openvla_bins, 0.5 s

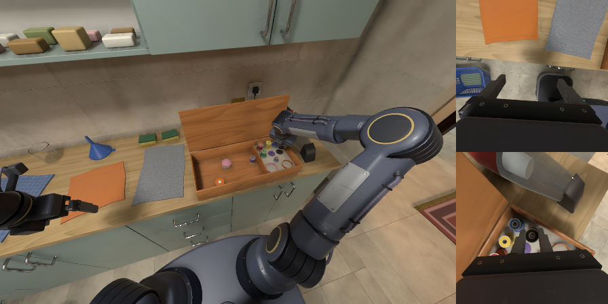R 275 -41 770, 30 31 90, 77 47 -42, 25. L -444 177 425, -7 46 89, 96 -22 19, 110. Base. Head -16 49. Camera 657, 0 -66 -75

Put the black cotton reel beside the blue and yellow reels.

128 134 134 128 128 128 50 128 128 128 128 128 128 255 128 128 128 128 128
